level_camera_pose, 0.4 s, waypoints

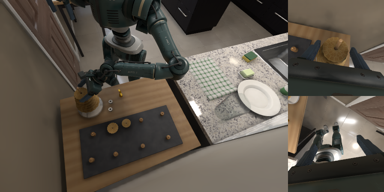R -384 394 676, 0 100 0, -88 0 48, 110. L -277 581 325, -73 64 -25, -33 0 94, 82. Base. Camera 758, 6 88 48, 100 -7 0
R404599419500600500412500548110 L431645331427564475467500594082 B500500500

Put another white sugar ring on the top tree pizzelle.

L432641332428564474467500594082
